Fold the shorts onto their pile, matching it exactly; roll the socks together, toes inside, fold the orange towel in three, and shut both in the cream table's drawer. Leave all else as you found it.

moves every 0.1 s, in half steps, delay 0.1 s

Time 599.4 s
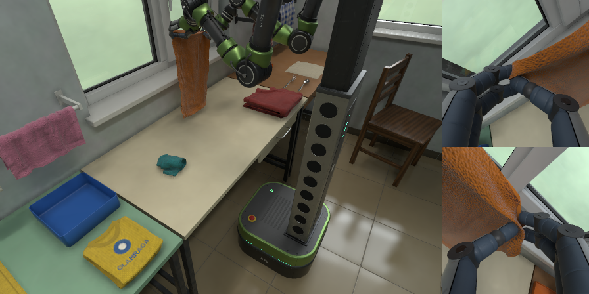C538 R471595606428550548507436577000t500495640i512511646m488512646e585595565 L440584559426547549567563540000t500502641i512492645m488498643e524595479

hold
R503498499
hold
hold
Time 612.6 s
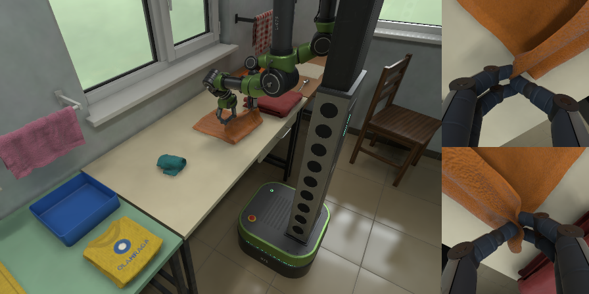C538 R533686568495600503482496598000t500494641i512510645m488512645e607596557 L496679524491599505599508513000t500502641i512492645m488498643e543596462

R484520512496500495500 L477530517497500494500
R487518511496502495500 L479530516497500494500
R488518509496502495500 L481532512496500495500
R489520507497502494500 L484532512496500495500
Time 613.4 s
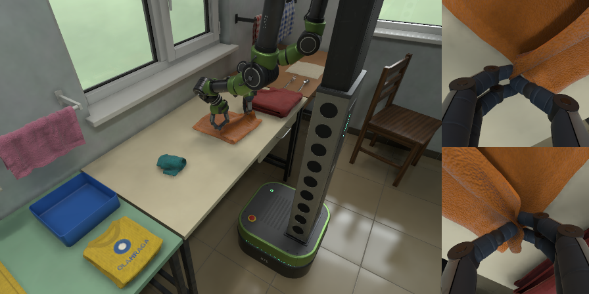C538 R527694572502600499483502599000t500494641i512510645m488512645e593596562 L488691530499600501599501513000t500502641i512492645m488498643e529595476

R493522505498500496500 L489536507496500495500
R494520506498502496500 L492532507496500495500
R496516502 L494526503
R497510501 L496518502498500496500
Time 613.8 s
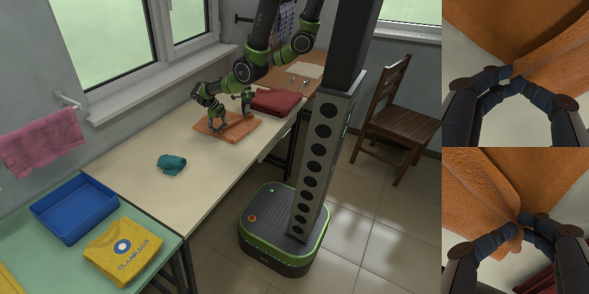C538 R526699573505600497484504599000t500494641i512510645m488512645e586595565 L486698532503600497599497513000t500502641i512492645m488498643e519593484

R500506500498500499500 L500510500
hold
L503500499
hold
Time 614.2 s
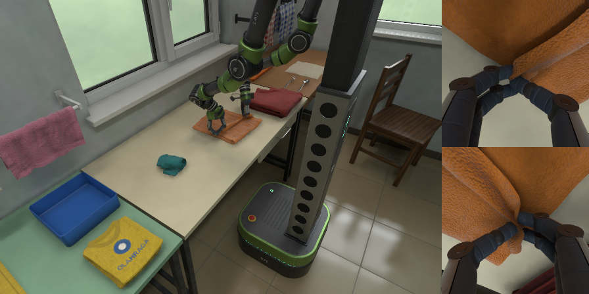C538 R525700573505600496484505599000t500494641i512510645m488512645e585595566 L486700532504600497599496513000t500502641i512492645m488498643e517592486

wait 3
R504498498
L502500497
hold
hold
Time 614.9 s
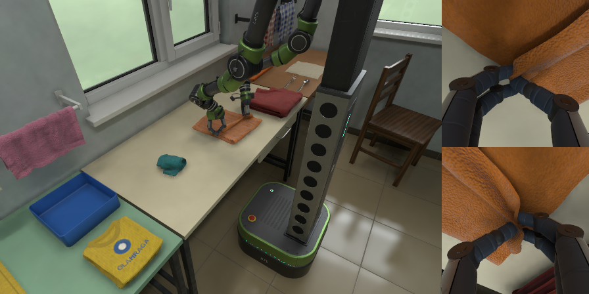C538 R526700573505600496485505599000t500494641i512510645m488512645e585595566 L486700532504600497599496513000t500502641i512492645m488498643e517592486

L503498499
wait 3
R499500502502500501500 L500502500
R496504502 L500504500
R493508505502500504500 L497506501498500499500
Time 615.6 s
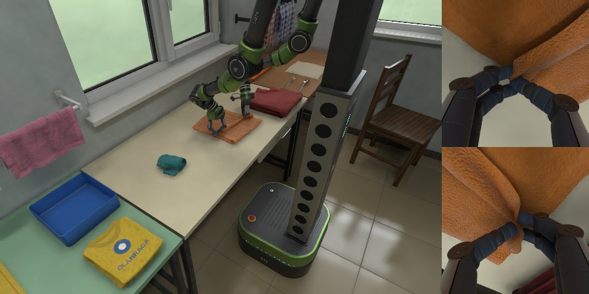C538 R525700573505600496484504599000t500494641i512510645m488512645e585595566 L486700532504600497599496513000t500502641i512492645m488498643e517592486

R492510507502500504500 L497508501499500497500
R494508506504500505500t500517491m500482492 L496506500
R497506505504500505500t500515492i500485493m500483493 L497504498502500501500t500486492i500517492m500509495
R500502504505500503500t500513494i500487494m500485494 Lt500492496i500512495m500505498
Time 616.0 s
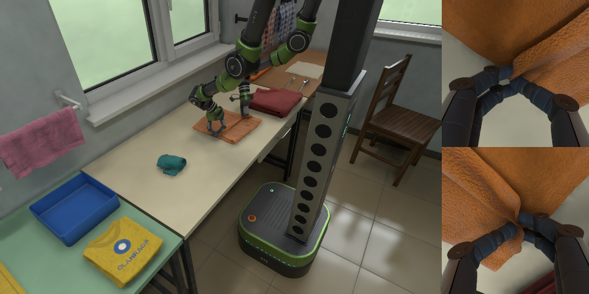C538 R524702575503600498484502599000t500494641i512510645m488512645e584595566 L485702532506600496599495513000t500502641i512492645m488498643e514591488

R501500503505500503500t500510496i500490495m500488495 L499500497502500504500t500494497i500510496m500503499
R502500501505500503500t500506498i500493497m500491497 L498498499502500504500t500497499i500507497m500501500
R502500501505500503500t500505499i500494498m500492497 L497498498502500504500t500504503i500501500m500496502
R501500503505500503500t500502500i500496499m500495498 L497498498502500504500t500509504i500497501m500492503
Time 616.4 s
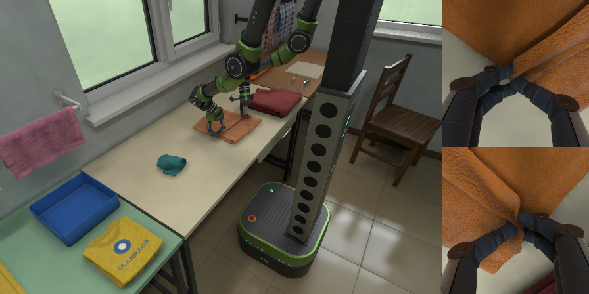C538 R524702575501600501484499599001t500493642i512511645m488512646e585595565 L484702532504600498599497513000t500503641i512492646m488497644e515591487

R501498503505500503500t500495502i500502500m500501499 L497500498502500504500t500511504i500496501m500491503
R501498503505500503500t500490503i500505501m500504501 L498498499501500505500t500511503i500497500
R501500503t500490503i500506501m500505501 L498498499501500505500t500510502i500496500m500495501
R502500504503500502500t500489502i500507501m500507501 L498498499i500498500
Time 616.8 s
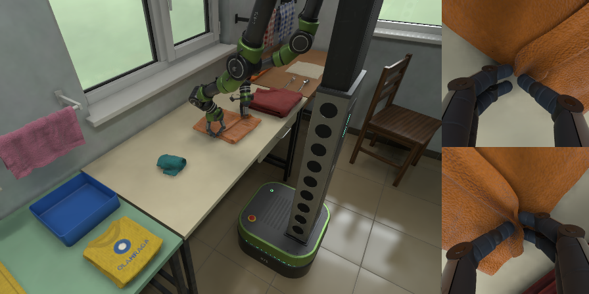C538 R523702576499600504484496599010t500487644i512514646m488514646e587595565 L483702532501600499599499512009t500514645i512488647m488488647e517592486

R502500504502500501500t500491501i500505500m500505500 L499500497502500501500t500507501i500497500m500497500
R502500504t500491501i500504500m500504500 L497498498
R500500504t500492501i500503500m500503500 Lt500505500i500497500m500497500
R500500504t500493500i500503500m500503500 L497498498t500503500
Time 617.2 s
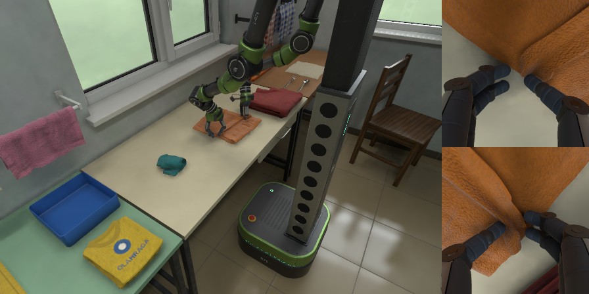C538 R523702577499600505484495599026t500477646i512520647m488520647e587595565 L483702532500600500599500513019t500521646i512485647m488485647e517592486

R500500504498500499500t500492500i500504500m500504500 Lt500503499i500497500m500496500
R500500504 L497498498501500498500
Rt500494500i500504500m500504500 Lt500502499i500497500m500497500
R501498503 L496498500t500501500m500498500
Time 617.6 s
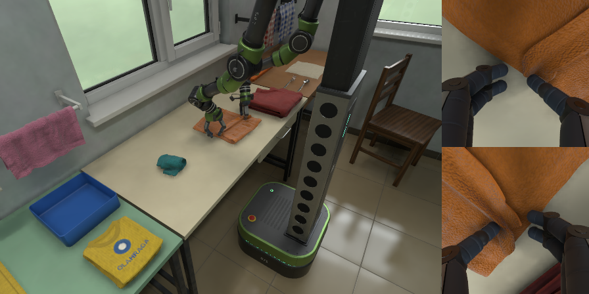C538 R523702578499600504484496599035t500471646i512523647m488523647e586595565 L482702532501600500599499513024t500523646i512482647m488482647e516592486

R500498504497500501500t500496500i500504500m500504500 Lt500499500i500497500m500497500
R500498504 L496498500m500498500
R500498504496500500500t500496500i500504500m500504500 L497496498t500499500i500497500m500498500
R501496505 L497496498i500498500
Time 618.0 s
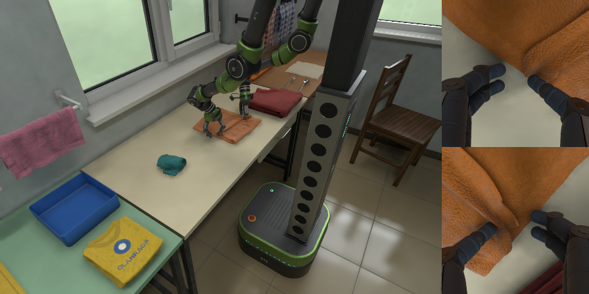C538 R523702579499600503484497599043t500467645i512527647m488527647e585595566 L481702532501600500599499513027t500524645i512479647m488479647e515592486

R501496505497500498500t500497500i500503500m500503500 L498496499499500497500t500501500i500498500m500498500
R500494504t500499500 L498494499
R501492503497500501500t500502500 L498492499500500500500
R501484503t500503500 L499486497
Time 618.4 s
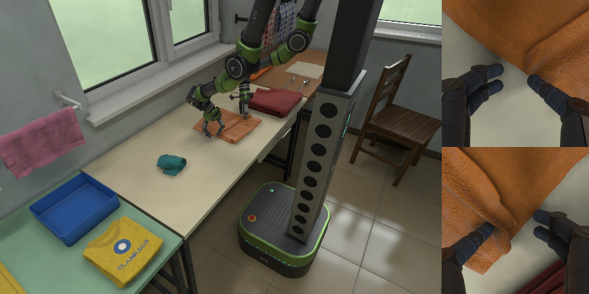C538 R523701580500600501484499599049t500464645i512530647m488530647e584595567 L481701532502600500599498512030t500524645i512477647m488477647e514591487

R502478501500500500500t500503500 L499480497500500504500t500501500i500499500m500499500
R502474501t500502500 L498476499
R503474499 L501476498500500504500
R502476501502500501500 L501476498
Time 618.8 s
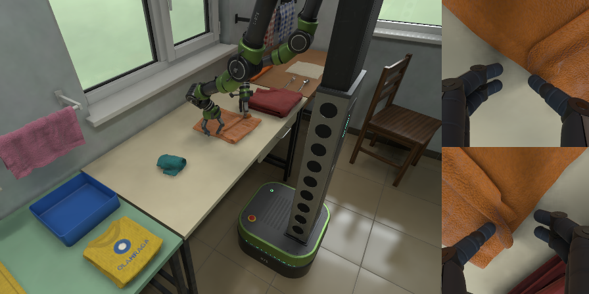C538 R523698580500600500484500599047t500467645i512531647m488531647e586595566 L480698531500600500599500513031t500525645i512476647m488477647e517593484

R500478500 L501480498500500504500
R500482500 L500484500
R500486500 L500488500
hold
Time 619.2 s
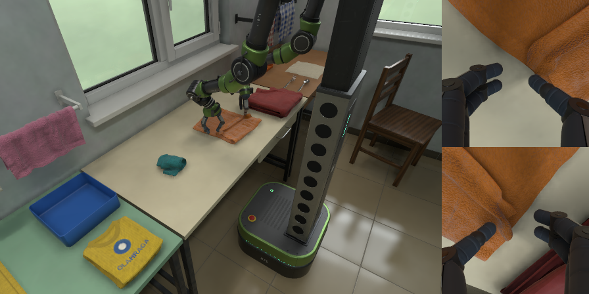C538 R523694580499600501484499599046t500467645i512531647m488531647e588596565 L480694531498600500599502513032t500525645i512476647m488476647e520594482

L501496498
hold
hold
hold
R503498495502496501500 L508498502500504500500
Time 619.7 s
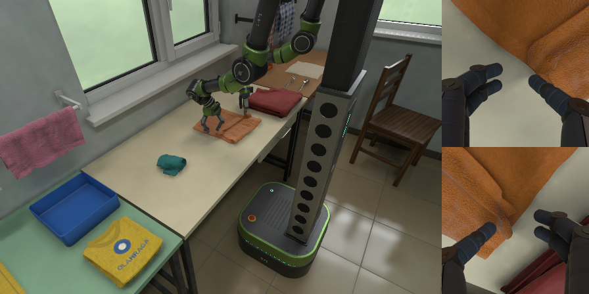C538 R523693580499600501484499599046t500467645i512531647m488531647e589596565 L480693531498600500599502513032t500525645i512476647m488476647e521594482

R503498490502490501500t500501500 L515500506500508500500t500501500i500499500m500499500
R504500484500484500500 L525500509500514500500
R506500481500478500500i500499500m500499500 L531500511500520500500
R508502477500474500500t500501500 L534502513500522500500
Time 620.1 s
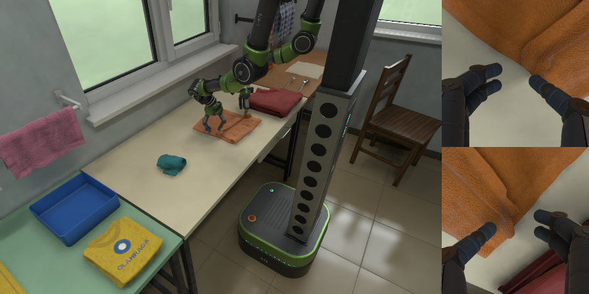C538 R523693578499600502476498597046t500468645i512531647m488531647e589596564 L483694533498600500600502505033t500526645i512475647m488476647e522594482

R508502477500472500500 L536504514500526500500t500501500i500499500m500499500
R510504478500470500500t500501500 L534504513500526500500
R508502482500470500500i500499500m500499500 L531504511500526500500t500501500i500499500
R509504484500468500500t500501500 L526506508500526500500
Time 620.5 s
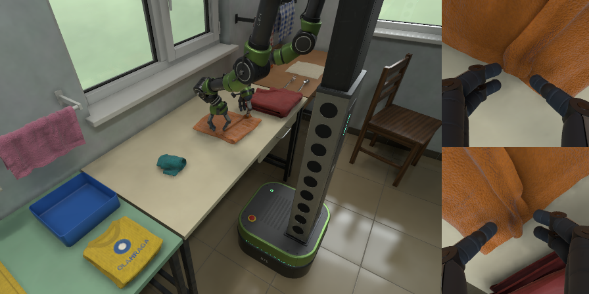C538 R524694575499600502460498592044t500469645i512530647m488530647e589596564 L489694535498600500600502491035t500527646i512475647m488475647e523594483

R507504488500470500500 L522506506500528500500t500501500i500499500m500499500
R509506489500470500500t500501500 L519506504500528500500
R507506492500470500500 L515506502500526500500
R507506495500466500500 L510508499500526500500
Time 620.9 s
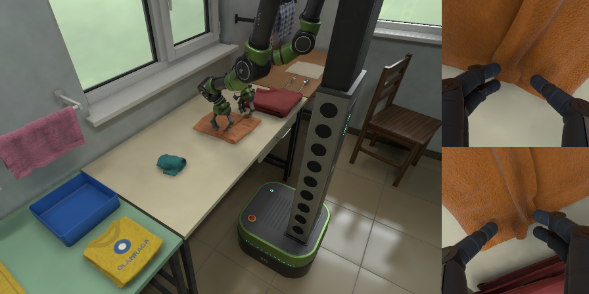C538 R526695572498600501442498581043t500470645i512529647m488529647e588596563 L492696536498600500596502472037t500528646i512474647m488474647e523594485

R505506499500464500500i500499500m500499500 L506508497500526500500
R509510501500464500500t500501500 L504510493500526500500
R510512503500464500500 L502512492500526500500
R509516505501468498500 L500514493500524500500
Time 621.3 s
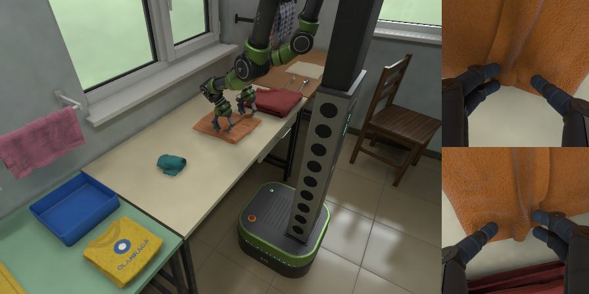C538 R527697573498600501425498566041t500470645i512529647m488529647e585595564 L493698535498600500590502456037t500528646i512474647m488474647e523593487

R507518504501474498500 L500514496500518500500
R503520502500484500500 L500516496500510500500
R503520499 L501518498
R501518498 L501516498500502500500
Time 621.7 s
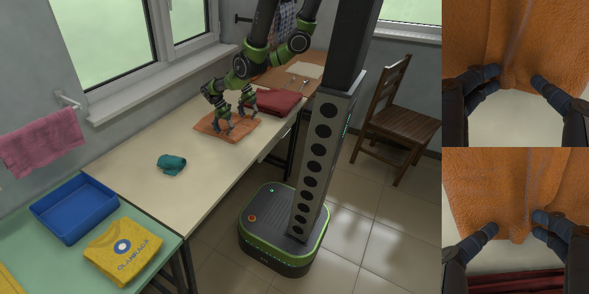C538 R528701573498600501417498556041t500471645i512528647m488529647e582595564 L493701535498600501586502449037t500528646i512474647m488474647e521592489

R501514498 L503512499m500500499
R500508500 L503508499
hold
hold
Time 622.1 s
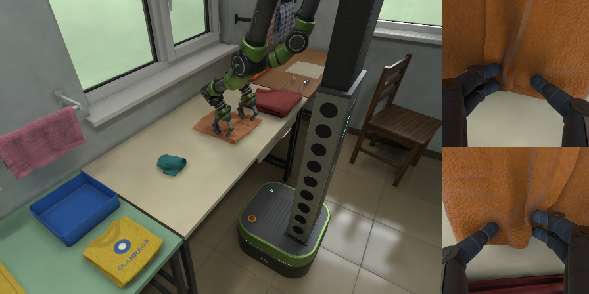C538 R527702573498600501417498556041t500470645i512528647m488528647e581594565 L493702535498600501586502449037t500528645i512474647m488473646e520592491

hold
L501502498
Rt500499500i500502499m500501499 Lt500501500i500498500m500499501
Rt500498500m500502499
Rt500496500i500505500m500504499 Lt500503500i500496500m500497501
R500502500500502500500m500504500 L504502498i500496500
Rt500495501i500507501m500506501 Lt500504500i500495500m500496500
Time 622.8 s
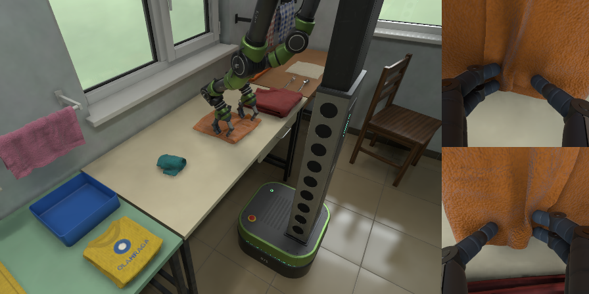C538 R527703573498600501417498556044t500469645i512530646m488530646e580594565 L493702535498600501586502448039t500528645i512473646m488473646e520592491

R500500500t500495501 Lt500504500i500495500m500495500
R500500500500502500500t500493500i500507500m500506500 Lt500505500i500495500m500494500
Ri500506500m500505500 Lt500505501i500495500m500494501
R501502498500502500500t500493500i500507500m500506500 Lt500506501i500495500m500493501
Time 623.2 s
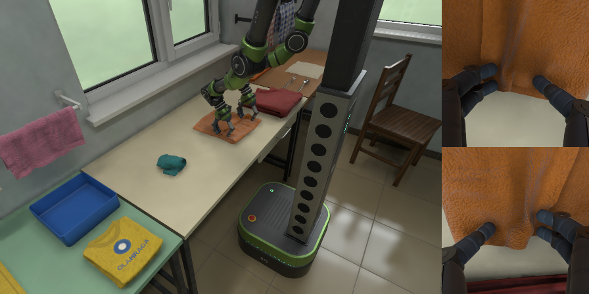C538 R527702574498600501418498557051t500466646i512534646m488534646e580594565 L493703535498600501586502448043t500530645i512470646m488471646e520592491

R501502498500502500500t500494500 L503502499
Rt500493500i500506500m500505500 L504502498t500506500i500495500m500493501
R500500500500504500500i500505501 Lt500505500i500496501m500493501
Rt500494500i500506501m500505500 Lt500506500i500496501m500492501
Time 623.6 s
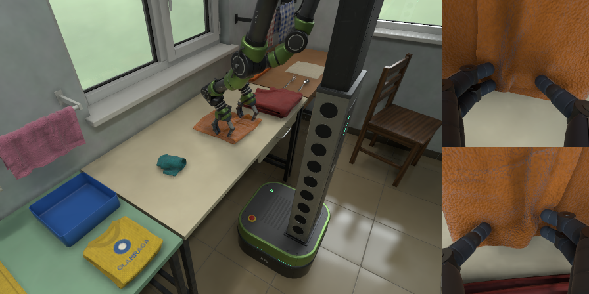C538 R527703574498600501418498558062t500460645i512539646m488539646e580594565 L493703535498600501586502449050t500534645i512466646m488468646e520592490

R500500500
Rt500495500i500504500m500504500 Lt500505501i500497501m500493501
R500500500t500498500i500502500m500501500 Lm500493501
Rt500498500i500503500m500501500 L503502499t500505500i500497500m500492501
